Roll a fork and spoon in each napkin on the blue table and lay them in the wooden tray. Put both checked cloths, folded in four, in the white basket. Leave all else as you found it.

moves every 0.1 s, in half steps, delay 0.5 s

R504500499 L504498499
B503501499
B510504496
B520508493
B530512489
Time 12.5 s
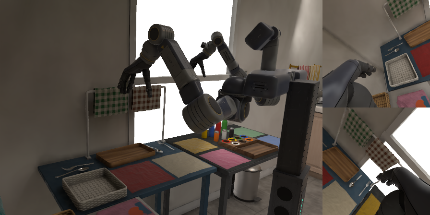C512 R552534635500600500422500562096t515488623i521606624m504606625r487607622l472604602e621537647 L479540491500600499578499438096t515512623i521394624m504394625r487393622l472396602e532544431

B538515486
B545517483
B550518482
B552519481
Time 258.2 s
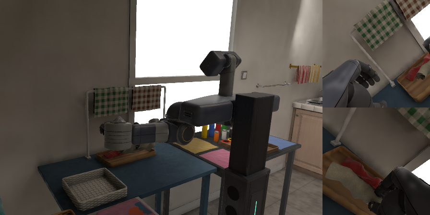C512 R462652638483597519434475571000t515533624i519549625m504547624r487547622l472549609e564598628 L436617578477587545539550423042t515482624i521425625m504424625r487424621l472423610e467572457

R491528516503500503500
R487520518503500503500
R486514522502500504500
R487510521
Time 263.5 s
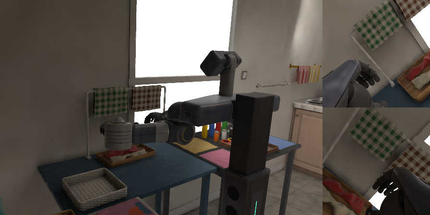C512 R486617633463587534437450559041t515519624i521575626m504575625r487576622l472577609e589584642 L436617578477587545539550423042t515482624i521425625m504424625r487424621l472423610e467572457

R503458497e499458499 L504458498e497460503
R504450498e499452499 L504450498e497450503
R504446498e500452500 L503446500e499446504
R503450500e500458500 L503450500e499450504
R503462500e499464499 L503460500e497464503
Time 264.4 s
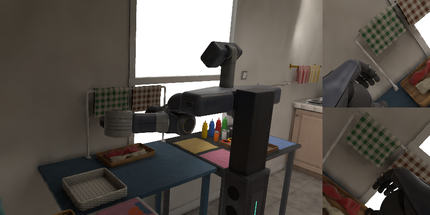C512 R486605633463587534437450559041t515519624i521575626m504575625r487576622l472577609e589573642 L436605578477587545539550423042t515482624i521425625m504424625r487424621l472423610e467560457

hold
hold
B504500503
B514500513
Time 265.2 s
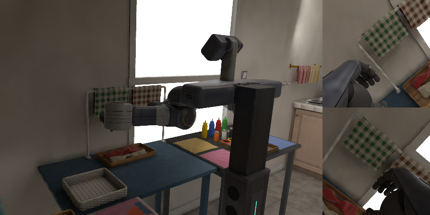C512 R486600633463587534437450559041t515519624i521575626m504575625r487576622l472577609e589567642 L436600578477587545539550423042t515482624i521425625m504424625r487424621l472423610e467555457

B528500528
B514500514
hold
hold
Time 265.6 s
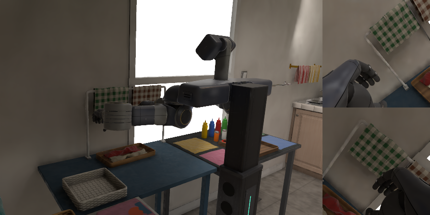C512 R470600634461587531432450554041t515519624i521575626m504575625r487576622l472577609e574567650 L425600575473586543545550426042t515482624i521425625m504424625r487424621l472423610e465555458

hold
hold
hold
hold
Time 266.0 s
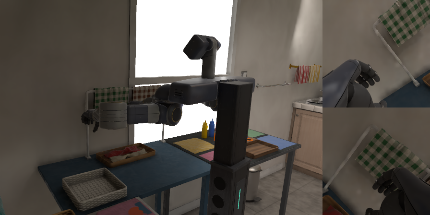C512 R455600635459587528428450549041t515519624i521575626m504575625r487576622l472577609e556567660 L415600573471587541550550429042t515482624i521425625m504424625r487424621l472423610e464555458

hold
hold
hold
R504494505 L504492507
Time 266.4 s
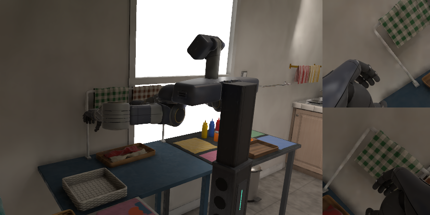C512 R456600635459587528429450549041t515519624i521575626m504575625r487576622l472577609e557567659 L416600573471586541550550429042t515482624i521425625m504424625r487424621l472423610e464555458

R502488509500502500500 L501488517m500501500
R504476515501506502500 L504478530501502502500
R507466518503508503500 L506468539
R509456524503508503500 L508458550504502502500
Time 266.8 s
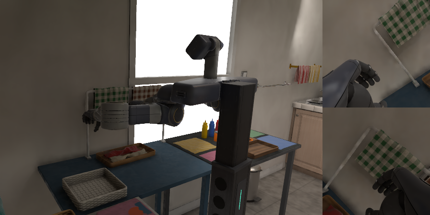C512 R456600635459587528429450549041t515519624i521575626m504575625r487576622l472577609e557567659 L416600573471587541550550429042t515482624i521425625m504424625r487424621l472423610e464555458

R509450529503508503500e506474501 L507450559504502502500
R507444533503510503500e506466501 L505446569503502503500t500499500i500501500
R506440536503512503500e506468501 L504442574503502503500
R505438537503512503500e504472499 L504438577503504503500e457492567
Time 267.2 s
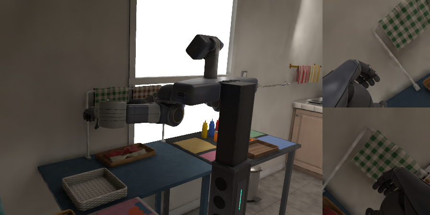C512 R456596637459586530430449551041t515519624i521575626m504575625r487576622l472577609e557566659 L416597578471586542549551429042t515482624i521425625m504425625r487424621l472423610e461555461

R503436539504512505500m500499500r500499500e504472499 L504436580505504503500r500501500e456510572
R503438539504512505500i500499500e506472498 L501440580e454526577
R502440540503510503500e506474498 L500442578504502502500e459528583
R499444540503508503500t500501500e503476497 L497446575503502503500e468518581
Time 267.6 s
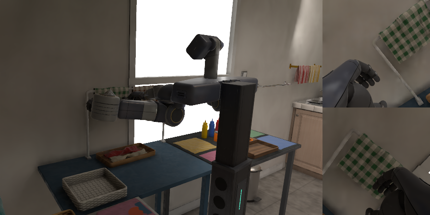C512 R457585644459585534435447555041t515519624i521575626m504575625r487576622l472577609e558561660 L416586591470585544548553430041t515481624i521425625m504425625r487424621l472423610e453551470

R498450538503508503500l500499500 L496450571503502503500l500501500e477502579
R497458534501506502500 L494456565e481508575
R493464532 L490462557e486508568
R487470531 L486470553501500502500e493496560
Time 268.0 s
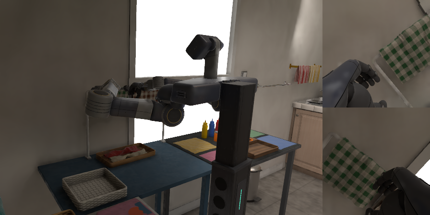C512 R457570654461583540442444559041t515519624i521574626m504574625r487575622l472577609e560553660 L416571611470583547545556430040t515481624i521426625m504425625r487425621l472423610e442553490

R484476534 L482474551e497488557
R481478537 L479476551e499492558
R478480539 L478476552e501492558
R478482536 L480480548e503494554
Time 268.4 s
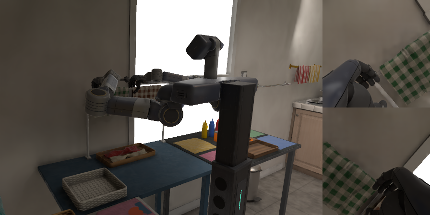C512 R456562661462582542445443561040t515519624i521574625m504574625r487575622l472576609e560549659 L414562625470582548544557430040t515481624i521426625m504425625r487425621l472423610e439554502

R480484532 L482484541e505494550
R486488524 L486486530e505496537
R491492515 L492490519e504498527
R498496507
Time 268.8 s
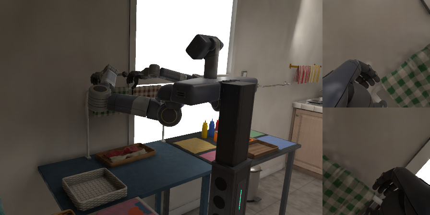C512 R452557669462582542445443561040t515519624i521574625m504574625r487575622l472576609e559548658 L410557636470582548543557430040t515481624i521426625m504425625r487425621l472423610e438552515

hold
L503498497
hold
hold
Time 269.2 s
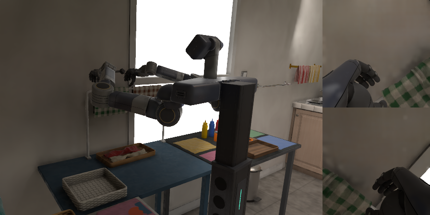C512 R447554676462582542445443561040t515519624i521574625m504574625r487575622l472576609e557547657 L406554645470582548543557430040t515481624i521426625m504425625r487425621l472423610e439550525

hold
hold
hold
hold
R500502500 L501502502l500499500
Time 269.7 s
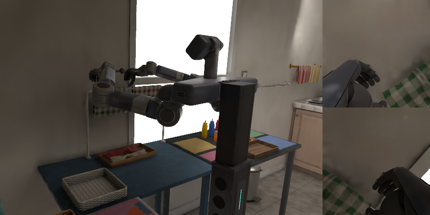C512 R447554676462582542445443561040t515519624i521574625m504574625r487575622l472576609e556547657 L405554645470582548543557430040t515481624i521426625m504425625r487425621l472423610e439550526

R498508501l500501500 L500506503t500501500i500499500m500499500r500499500
R497514505 L499512506
R496518508 L496518508l500499500
R496522511 L495522509r500499500
R496524511t500499500i500501500m500501500r500501500 L495524512t500501500i500499500m500499500r500499500l500499500
R493526511 L495526512
R493524511 L496526511i500499500r500499500l500499500
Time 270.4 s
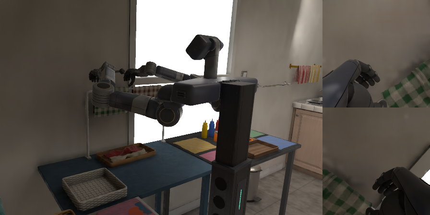C512 R446555677462582542445443561040t515519624i521574625m504574625r487575622l472576609e556548657 L405555646470582548543557430040t515481624i521426625m504425625r487425621l472423610e439550527

R495524509 L495524509
R496520508 L498518510t500501500i500499500m500499500r500499500l500499500
R498514507 L499514506e502502509
R500508503 L500508503e502498506
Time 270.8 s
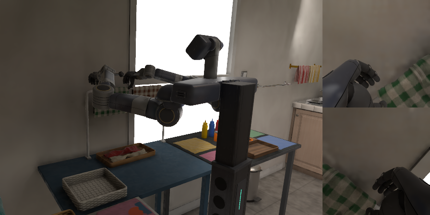C512 R445560679462582542445443561040t515519624i521574625m504574625r487575622l472577609e555551657 L403559648470582548543557430042t515482624i521425625m504424625r487424621l472422610e439553529

Re496496498 L500502500e501504507
hold
hold
hold
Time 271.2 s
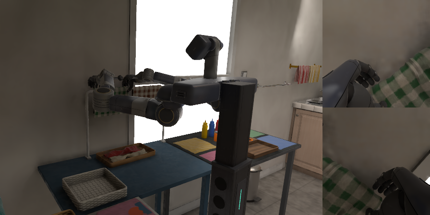C512 R443565682462582542445443561041t515519624i521575626m504575625r487576622l472577609e554554658 L402565651470582548543557430044t515482624i521424625m504423625r487423621l472421610e439556531

R503500500 L504498499
Rt500502500i500498500m500499500r500498500l500498500 Lt501498500i500501500m500501500r500502500l500502500
Rt501507499i500496499m500498499 Lt501493500i500503500m500502500
Rt500502500i500499500m500499500 Lt501498500i500501500m500501500
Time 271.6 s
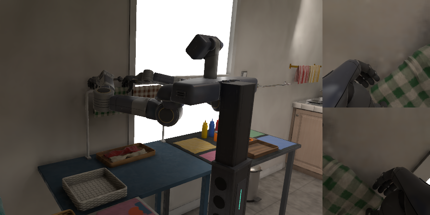C512 R443566682461582542445443561041t515519624i521575626m504575625r487576622l472577609e554554658 L401566652470582548543557430045t514483624i521423625m504423626r487423621l472421610e439556531

Rt501506500i500497500m500498500 Lt500493499i500504499m500503499
Rt500498501i500501501m500501501r500497500l500498500 Lt500501500i499500500m500501500r500503500l500503500
Rt500503500i500497500m500499500 Lt500496500i500502500m500502500
Rt500499500i500499500m500498500 Lt500501501m500502501r500502500l500501500
Rt500504499i500497499m500498499 Lt500498500m500501500l500501500
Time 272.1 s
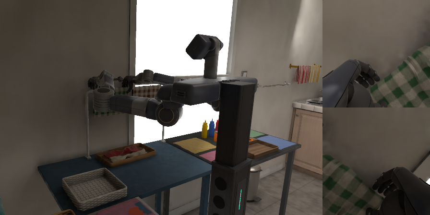C512 R443567682462582542445443561036t515522624i521572625m504574625r487574622l472576609e554554658 L401566652470582548543557430040t515480624i521425625m504424625r487424621l472422610e439556531

Rt500501500i500498500m500498500r500498500l500498500 Li500501500m500503500r500502500l500502500
Rm500499500l500497500 Lm500501499r500503500l500503500
Rt500505499i500497499m500499500r500495500l500495500 Lt500494499i500503500m500503499
Rt500500501i500499500m500498500r500499500l500499500 Lt500501500i500499500m500501500
Rt500502500i500498500m500499500r500496500l500496500 Lt500496500i500502500m500502500
Rt500506499i500496500m500498500 Lt500502501
Rt500499500i500501500r500498500l500498500 Lt500498500m501500500r500503500l500504500
Rt500503500i500499500r500498500l500498500 Lt500500501m500502500r500502500l500503500
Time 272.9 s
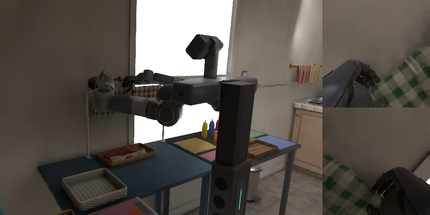C512 R443566682462582542445443561030t515525624i521569625m504571625r487570622l472572609e554554658 L401566652470582548543557430033t515476624i521428625m504428625r487429621l472427610e439556531

Rt499497501i500501500m500498500r500502500l500501500 Lt500498500m500501500r500504500l500504500
Rt500502500i500499500m500499500r500498500l500498500 Lt500493499i500503500m500502500
Rt500507498i500496499m500498499r500497500l501497500 Lt500499499i500499500m500499500
Rt500499500i500500501m500498500r500501500l501502500 Lt500495499i500502500m500501500r500502500l500502500
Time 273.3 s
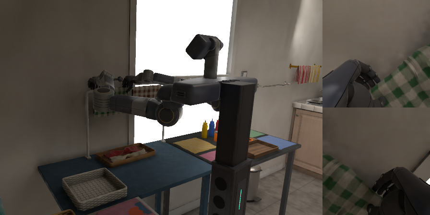C512 R443566682462582542445443561025t515528624i521566625m504570625r487566622l472568609e554554658 L401566652470582548543557430029t515473624i521429625m504430625r487430621l472428610e439556531

Rt500499500i500501500m500501500r500499500l500499500 Lt500501500m500502500r500501500
Rt500503500i500499500m500500501r500499500 Lt500501501i500504500m500504500
Rt501510498i500495499m500498500l500497500 Li500504500m500504500
Rt501513496i500493498m500497499 Lt500498500i500501500m500500499r500502500l500502500
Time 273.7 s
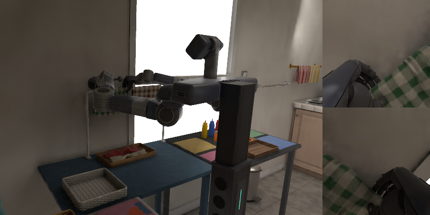C512 R443566682462582542445443561023t515529624i521566625m504568625r487566622l472567609e554554658 L401566652470582548543557430026t515472624i521431625m504431625r487434621l472432610e439556531

Rt500498500i500501500m500500501 Lt499500500i500501500m500501500r500500501l500500499
Rt500503499i500498499m500499500r500498500l500498500 Lt500496499i500501500r500504500l500504500
Rt501509498i500495499 Lt501492498i500504499m500503500
Rt501513497i500493499m500497499 Lt501487496i500507498m500504499
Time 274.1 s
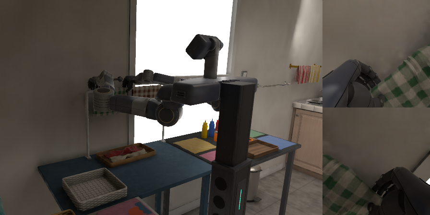C512 R443566682462582542445443561021t515530624i521565625m504568625r487564622l472566610e554554658 L401566652470582548543557430022t515470624i521433625m504433625r487435621l472434610e439556531

Lt501488496
Ri499493498m500498499
Rt501513496i499492498m500497499r500498500l500499500 Lr500502500
hold
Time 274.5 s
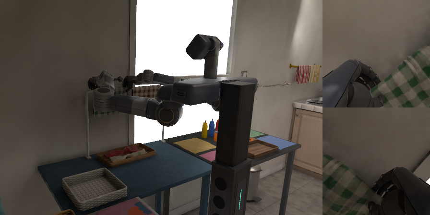C512 R443567682462582542445443561018t515532623i521565625m504566625r488562622l473564609e554554658 L401566652470582548543557430020t515470624i521435625m504435625r487436622l472435609e439556531

hold
R503496497r500497499 L503496497r500502499
R505494496 L505494496
R505492496 L505492496
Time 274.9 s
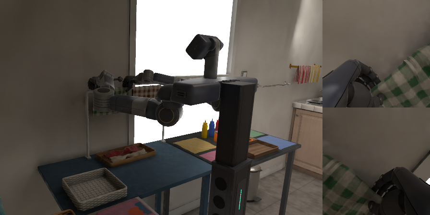C512 R443566682462582542445443561016t515533624i521564625m504564625r487561622l472562609e554554658 L401566652470582548543557430015t515466623i521436625m504436625r487439621l472438610e439556531

R506492495i500492498 L505490493t501489497
R508490494l500499500 L506490492
R508488494 L508490494
R506492495r501497499 L506494495i499506499l500501500
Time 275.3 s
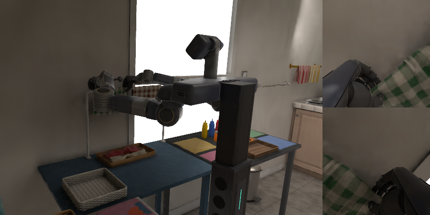C512 R443566682462582542445443561016t515533624i521564625m504564625r487560622l472561609e555554658 L401566652470582548543557430015t515466623i521436625m504436625r487439622l472438610e439556531

R503498500i500493498 L502498499i499505499m500502500
R500502503m500499500 L498500501t500496499m500502500
R501502502 L500500500i500503499l500501500
R503500500t500504499l500499500 L502498499t500496499i500503499m500502500l500502500
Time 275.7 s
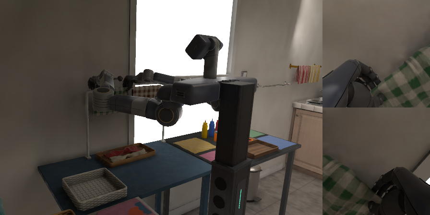C512 R443566682462582542445443561015t516533624i521564626m504563625r487560622l472561609e555554658 L402565651470582548543557430015t516466623i521436625m504437625r487440621l472438610e439556531

Ri499496499m500498500 L503498497t500496499i500504499
R503498497t500504499 L503496497t500496499
R505496496 L503496497m500501500
Rt500505499i500495499l500499500 L505496496t500496499m500502500l501501500
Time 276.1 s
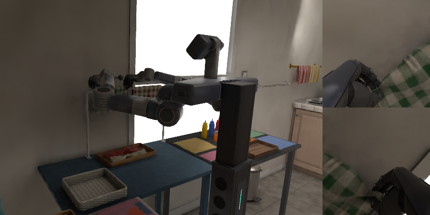C512 R444564681461582542445443561002t516543621i521559624m504562624r488557621l472560609e555553658 L402564650470582549543557430003t516458621i520441624m504439624r487441621l472439610e439555530

R506496498m500498500 L505494496i500504499
R505494496l500499500 L505492496l500501500
R505494496t501506498i500494498m500497499l500498500 L505494496t500495498i500505499l500501500
R505494496 L505494496m500501499l500501500
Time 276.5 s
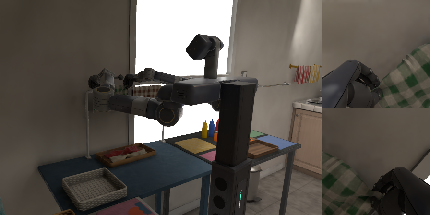C512 R444563681461582542445443561001t516543621i521559624m504561624r488557621l472559609e555553658 L403563650470582548543557430000t516457621i520442624m504441624r487441621l472441610e439555530

R505494496i500493498 L505494496
R505494496 L505494496m500502499l500501500
Lm500501500
Rt500507498
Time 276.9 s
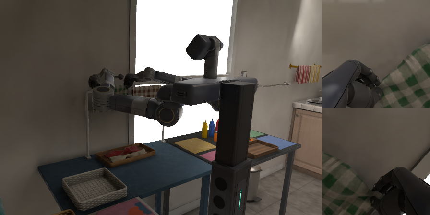C512 R444563680462582542445443561000t516544622i521558625m504559625r488557621l472558609e555552658 L403562649470582548543557430000t516457622i521442624m504442624r487441621l472442610e438555530

L503498497
Rm500498500l500499500 Li500505499
Rt500507497
Ri499493498m500497500 Lm500501500
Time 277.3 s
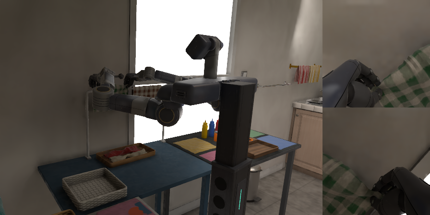C512 R445562680462582542445443561000t516544622i522558625m504559624r488557621l472557609e556552658 L403562649470582548543557430000t516456621i521442624m504443624r487441621l473443610e438554529

Lt500494498i500505498l500501500
Rt500508497
Ri499492497l500499500 Li500506498
hold
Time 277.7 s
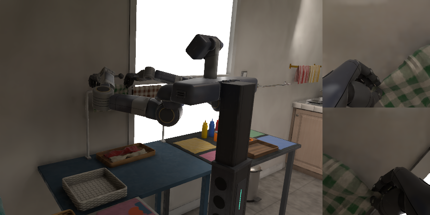C512 R445562680462582542445443561000t516544622i522558625m504559624r488557621l472557609e556552658 L403562649470582548543557430000t516456621i521442625m504443624r487441621l472443610e438554529

hold
Li499506498
Lm500501500
hold
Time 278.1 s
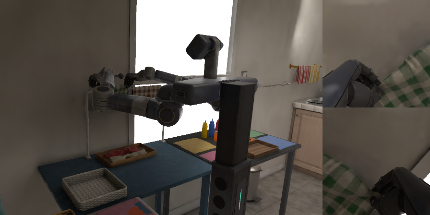C512 R445562680462582542445443561000t516544622i521557625m504557625r488557621l472556609e556552658 L403561649470582548543557430000t516456621i521442625m504444624r487441621l472444610e438554529

R503496497t501511496i500491497m501497499 Lt501492497i500507497m500502499
R506490495t501512495r500499500 L506490495t501490496i500508497
R508482491m500497498 L508482491r500501500
R511476488t501513495i499490496m500496498 L513476487
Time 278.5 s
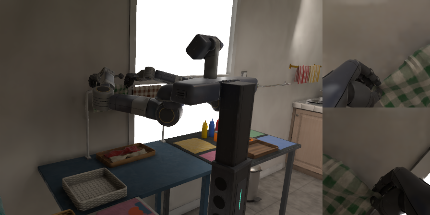C512 R445562680462582542445443561000t516544622i521557625m504557625r488557621l472555609e556552658 L403562649470582548543557430000t516456622i521442625m504444624r487441621l472444610e438554529

R514474486r500499500 L514474486e502482490
R516472484 L514472483
R518470480e506480498 L515470480r500501500
R518470478r500499500 L518468478
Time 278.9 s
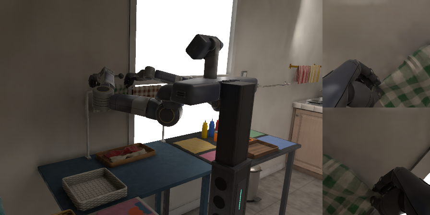C512 R445561680461582542445443561000t516544622i521558625m504557625r488557621l472555609e556552658 L403561649470582548543557430000t516456621i521442625m504445624r487441621l472444610e438554529

R521470478 L521468475
R522472474 L521472472
R526472471r500499500 L524472470r500501500e499502483
R529474466 L526474466e496514485
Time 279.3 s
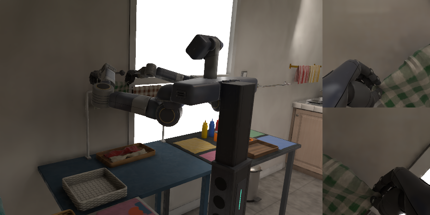C512 R447556677461582542445443561000t516545622i521558625m504557624r488555621l472555609e557549658 L405556646469582548543557430000t516455621i521442625m504445624r487442621l472444610e439550526

R531474462 L529476463e494522484
R534476459499502498500r500499500 L533476458499500498500e496516483
R537478457497502497500e502492499 L534478454496500498500r500501500e499510477
R537482454497500497500e496506501 L536482452496500498500e498514481
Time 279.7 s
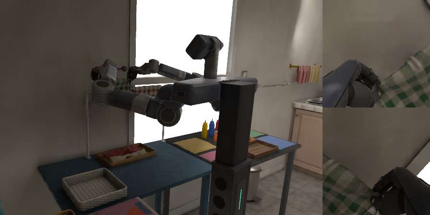C512 R451550672461582542445443561000t516545622i521558625m504557624r488555621l472555609e559545657 L409549641469582549543557430000t516455621i521442625m504445624r487443621l472444610e439547522

R539488453497500497500r500499500 L536488452496500498500e498516481
R539500453496500495500 L536498452495500497500
R540510454495500497500 L537510451495500497500r500501500
R539526453493500495500r500499500 L539526450495500497500
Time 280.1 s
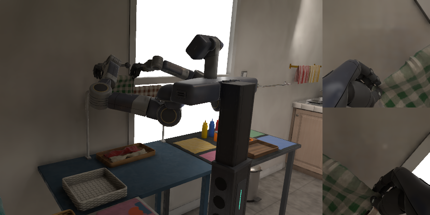C512 R457544664462582542445443561000t516545622i521558625m504557624r488554621l472555609e561541657 L415544633470582548543557430000t516455621i521442625m504445624r487443621l472444610e438550517

R537538454493500495500 L537538451493500495500i499509497
R533546458494500492500e501508504 L533544458492502494500e504516463
R527550467494500492500r500499500e501510504 L527550467491502495500r500501500e503514469
R521552475493500495500e499518506 L522552477492500496500m500502499
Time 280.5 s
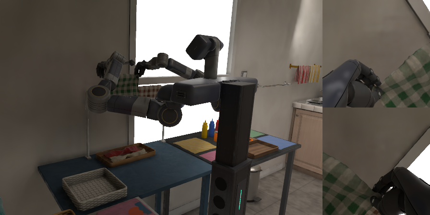C512 R465542654464584541444446562000t516545622i521558625m504557624r488553621l472555609e561541657 L422542622471584546545554429000t516455621i521442625m504445624r487444621l472444610e438553512

R516554482493500495500e504512505 L517554483493500495500l500501500
R514558486494500492500e504510505 L513558487492500494500
R513562487494500492500r500499499e499520506 L511562485492500496500r500501500
R511566488493500495500e498532507 L511566488492500496500
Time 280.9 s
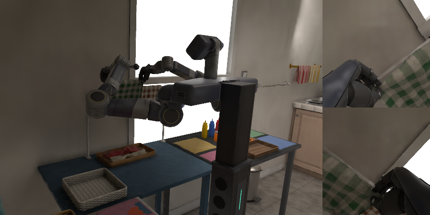C512 R474551643468587536442451565000t516545622i521558625m504557624r488552621l472555609e562543658 L431551611474587541546549426000t516455622i521442625m504445624r487445621l472444610e438557501

R510568490493500495500e498534507 L510568490493500495500
R508570491493500495500e501532507 L509568492493500495500
R506568492493500495500r500501500 L508568494493500498500r500501500
R506566495496500495500 L506566495493500498500
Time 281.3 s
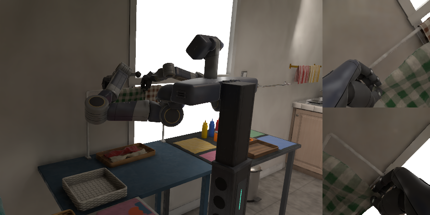C512 R477564639472590532440457567000t516545622i521558625m504557624r488551621l472555609e562547659 L434564607478590536548543423000t516456622i521442625m504445624r487446621l472445610e439562497

R505564496496500495500 L505564496495500497500e505532493
R503562497496500495500 L503562497495500497500e505532493
R504558499496500498500r500501501 L503558497496500498500r500501500e506530498
R504556499496500498500 L504556499496500498500e506530501
